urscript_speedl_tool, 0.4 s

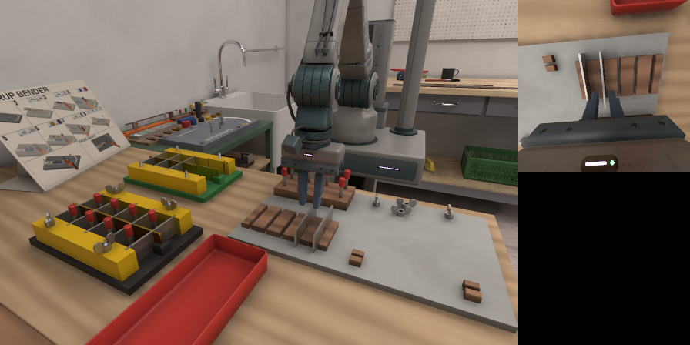R 96 294 525, 0 100 0, -88 0 47, 18. Base. Camera 371, -1 40 92, 100 3 0

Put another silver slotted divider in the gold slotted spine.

speedl(in_tool([0.002, 0.001, 0.077, 0.00, 0.00, 0.02]), a=5)
rq_move(213)
set_base([0.000, 0.000, 0.000])
